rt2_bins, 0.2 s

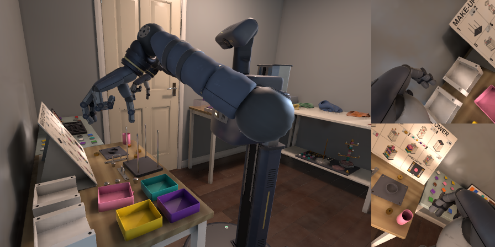R 420 -431 268, 0 0 -100, 99 17 0, 59, tips 15 10 124, 24 84 125, 6 84 125, -10 40 66, -21 39 60. L 547 213 306, 1 -1 -100, -99 11 -1, 81, tips 15 2 124, 24 -92 126, 6 -96 125, -10 -41 66, -22 -39 60. Base. Camera 517 762 437, -29 -92 -26, -96 29 3

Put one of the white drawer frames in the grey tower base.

0 128 128 128 128 128 128 97 128 128 128 128 128 128 128 128 128 128 128 128 128 128 128 135 142 110 127 125 102 90 128 120 128 128 136 128 128 136 128 128 128 128 128 128 128 128 128 128
